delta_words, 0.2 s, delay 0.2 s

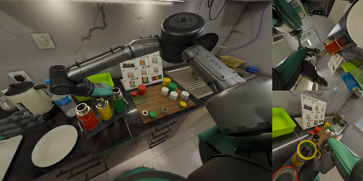R -152 336 300, -8 99 7, 67 0 74, 15, tips 18 26 106, 18 68 107, 6 45 63, -10 43 56, -22 42 51. L -416 323 201, 38 20 90, -92 1 38, 96, tips 15 12 123, 22 -105 124, 4 -106 125, -13 -107 121, -28 -105 102. Base. Head -23 40. Camera 553, 1 67 74, 100 -1 0

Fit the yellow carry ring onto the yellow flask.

R down 5 near 3 tipnear 2 tipright 2 close 15t500506498i501494498m500500500r500499500l501499501 L right 0t500501500i500500500m500500500l500500500 B500500500
